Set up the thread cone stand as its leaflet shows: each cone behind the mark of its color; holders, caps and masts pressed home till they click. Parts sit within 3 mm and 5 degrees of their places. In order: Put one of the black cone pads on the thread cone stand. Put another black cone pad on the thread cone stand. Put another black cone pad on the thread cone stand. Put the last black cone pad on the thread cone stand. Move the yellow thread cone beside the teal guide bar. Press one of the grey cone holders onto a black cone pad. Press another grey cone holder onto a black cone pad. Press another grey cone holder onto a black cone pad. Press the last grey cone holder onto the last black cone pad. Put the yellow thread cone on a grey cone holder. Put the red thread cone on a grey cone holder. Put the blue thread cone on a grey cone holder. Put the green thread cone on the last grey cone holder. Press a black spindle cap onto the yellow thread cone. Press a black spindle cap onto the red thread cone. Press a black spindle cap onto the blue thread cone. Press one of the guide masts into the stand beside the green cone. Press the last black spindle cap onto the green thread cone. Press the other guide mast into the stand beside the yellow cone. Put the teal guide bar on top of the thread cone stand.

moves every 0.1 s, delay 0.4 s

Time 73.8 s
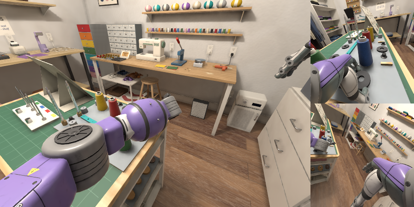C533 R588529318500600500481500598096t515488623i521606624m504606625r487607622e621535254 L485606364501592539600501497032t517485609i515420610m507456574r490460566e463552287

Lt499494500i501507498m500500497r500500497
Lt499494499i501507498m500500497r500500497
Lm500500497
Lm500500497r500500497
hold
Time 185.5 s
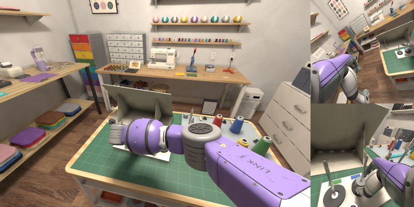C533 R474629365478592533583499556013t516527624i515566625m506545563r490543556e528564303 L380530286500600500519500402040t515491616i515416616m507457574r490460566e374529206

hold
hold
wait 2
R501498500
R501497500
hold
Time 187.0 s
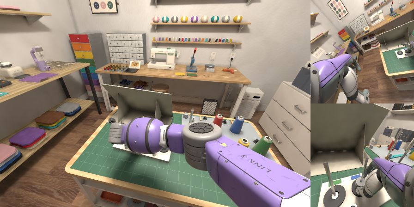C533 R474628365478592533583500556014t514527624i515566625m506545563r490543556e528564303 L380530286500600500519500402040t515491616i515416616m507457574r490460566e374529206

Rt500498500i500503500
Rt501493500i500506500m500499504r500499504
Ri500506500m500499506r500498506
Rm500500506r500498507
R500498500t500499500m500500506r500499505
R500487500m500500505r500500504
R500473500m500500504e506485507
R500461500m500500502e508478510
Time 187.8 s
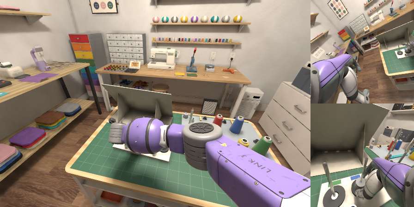C533 R474628365478592533583499556025t515519624i515574625m506544566r490541559e528564303 L380530286500600500519500402040t515491616i515416616m507457574r490460566e374529206

R500455499e508476510
R500450500e507475509
R500448500e505474507
R499448500e503473506
R499447500
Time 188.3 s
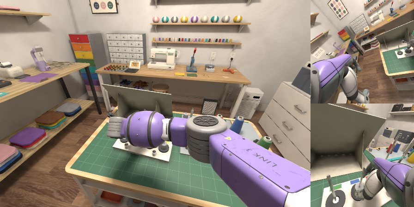C533 R474616365478592533583499556027t515518624i515575625m506544574r490541566e532556306 L380530286500600500519500402040t515491616i515416616m507457574r490460566e374529206

R500449500
R500449501
R500449500
R499451500e497472500
R499458500e497474499
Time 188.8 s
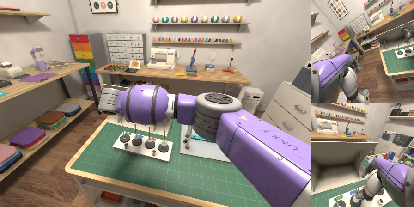C533 R474590365478592533583499556027t515518624i515575625m506544574r490541566e534545309 L380530286500600500519500402040t515491616i515416616m507457574r490460566e374529206

R500469500e499477498
R500482500
hold
hold
hold
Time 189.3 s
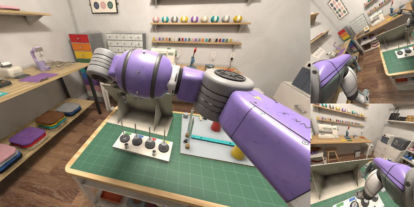C533 R474563365478592533583500556027t515518624i515575625m506544574r490541566e533529309 L380530286500600500519500402040t515491616i515416616m507457574r490460566e374529206

B501500500
B508496499
B522490497
B537483494
B546479493
B549477493
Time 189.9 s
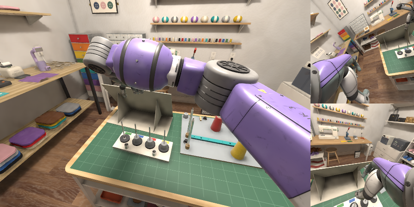C533 R474560365478592533583499556027t515518624i515575625m506544574r490541566e533528310 L380530286500600500519500402040t515491616i515416616m507457574r490460566e375529207

B545479494
B533484495
B519491497
hold
hold
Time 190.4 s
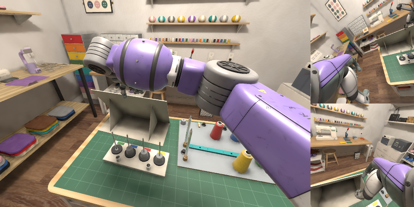C533 R474561365478592533583499556027t515518624i515575625m506544574r490541566e533528308 L380530286500600500519500402040t515491616i515416616m507457574r490460566e374529205

hold
hold
hold
hold
hold
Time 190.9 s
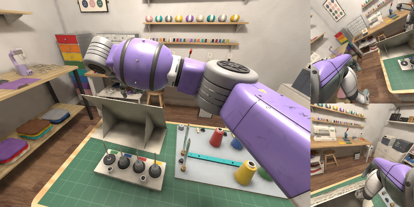C533 R474560365478592533583499556027t515518624i515575625m506544574r490541566e533528309 L380530286500600500519500402040t515491616i515416616m507457574r490460566e374529206

hold
hold
hold
R514503504500498500500t500499500i500501500
R529507508500497500500
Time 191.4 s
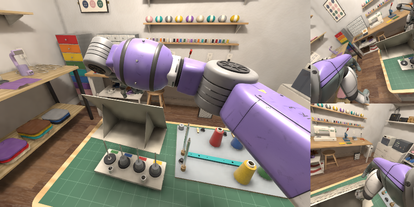C533 R474560365478592533583499556027t515518624i515575625m506544574r490541566e533528309 L380530286500600500519500402040t515491616i515416616m507457574r490460566e374529206

R542510512500495500500
R548511513500493500500e552507501
R551512514500492500500e556506497
R552512515500491500500e555507493
R552513515499491500500e553508489
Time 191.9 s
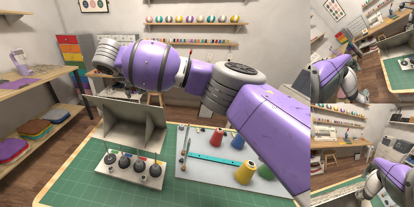C533 R482562367477592532581499559028t515517624i515576625m506544574r490541566e544530310 L380530286500600500519500402040t515491616i515416616m507457574r490460566e374529206

R552513515499490500500e551508485
R553514515500490500500e549509482
R551514515500490501500e543508481
R548520515500489501500e537510481
R547524516500489500500e532511481
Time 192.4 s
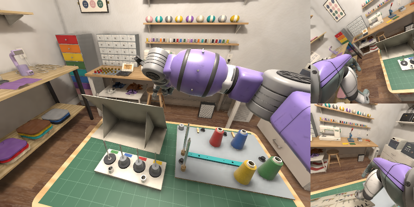C533 R509569375473592528571499571028t515517624i515576625m506544574r490541566e573534306 L380530286500600500519500402040t515491616i515416616m507457574r490460566e374529206

R543532516500490500500e525512484
R537537516500490500500
R528543514500490500500
R522548514500491500500
R512552512500492501500
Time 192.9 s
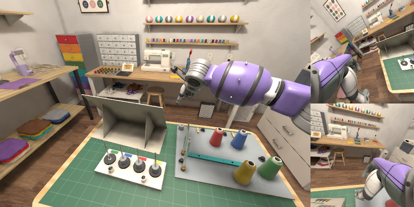C533 R535579383468592522555500583028t515517624i515576625m506544574r490541566e591539297 L380530286500600500519500402040t515491616i515416616m507457574r490460566e374529206

R504554510501492501500
R497551508501493500500e485520506
R493543506500495500500e483516507
R492533504500497500500e484513506
R494525502500498500500
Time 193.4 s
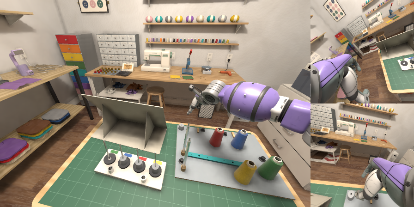C533 R547603389464592515540500592028t515517624i515576625m506544574r490541566e592549295 L380530286500600500519500402040t515491616i515416616m507457574r490460566e374529206

R497512502
hold
hold
hold
hold
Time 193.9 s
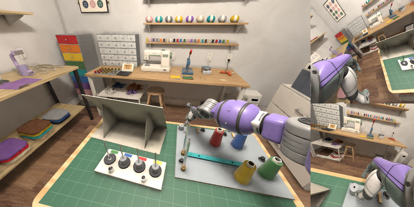C533 R544622392463592513533500594028t515517624i515576625m506544574r490541566e585556297 L380530286500600500519500402040t515491616i515416616m507457574r490460566e374529206

R494506502
R490512503
R490517503
R493519502t500503500i500498500
R497516501t500509500i500492500
R499512501t500512500i500489500
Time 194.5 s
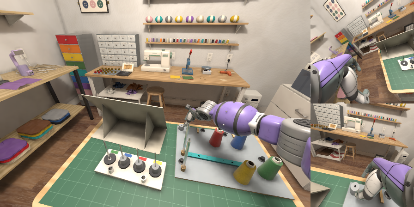C533 R543623392463592513533500594028t515517624i515576625m506544574r490541566e584557298 L380530286500600500519500402040t515491616i515416616m507457574r490460566e374529206

R500507500t500503500i500498500
R499503500t501508498i501493498m500500498r500500499
Rt501513496i502487496m500500497r500500497
Rt501516495i502484496m500500497
Rt501515496m500500497r500500497
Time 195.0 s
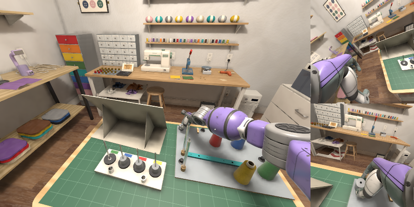C533 R540632393463592513533500594017t515525625i515569625m506544574r490541566e578561299 L380530286500600500519500402040t515491616i515416616m507457574r490460566e374529206

Rm500500497r500500497
Rm500500497
Rm500500497r500501497
R500499500
R498490501m500500497r500501497
